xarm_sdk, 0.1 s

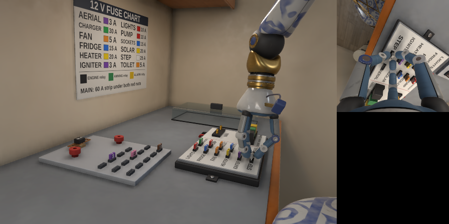R 337 -123 49, -3 12 -99, 97 26 1, 15, tips 0 -15 146, 13 7 146, -14 8 147. Base. Camera 145 435 254, 61 -76 -21, -77 -63 5
arm.set_servo_cartesian([337.3, -123.2, 49.0, 179.6, -7.1, 105.0])
arm.set_gripper_position(87)
arm.move_thumb(0.0, -15.1, 146.4)
arm.move_index(13.3, 7.4, 146.2)
arm.move_middle(-13.5, 7.7, 146.5)
base.move(0.0, 0.0, 0.0)

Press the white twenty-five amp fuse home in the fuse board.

arm.set_servo_cartesian([337.3, -123.5, 46.9, 179.6, -7.1, 105.0])
arm.set_gripper_position(90)
arm.move_thumb(0.0, -14.6, 146.4)
arm.move_index(13.6, 7.6, 146.3)
arm.move_middle(-14.0, 7.7, 146.5)
base.move(0.0, -0.2, 0.0)
